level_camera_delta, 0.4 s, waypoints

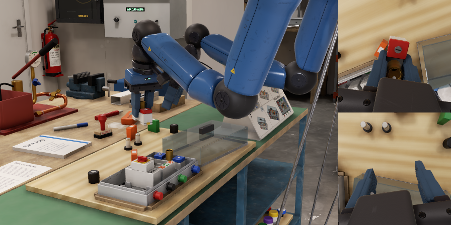R 0 337 1457, -36 93 11, 31 1 95, 65. L -82 325 1301, -10 97 20, 89 0 45, 26. Base. Camera 498, 0 25 97, 100 1 0

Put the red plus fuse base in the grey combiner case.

R414535556501507500500 L487493360500460500474 B500500500
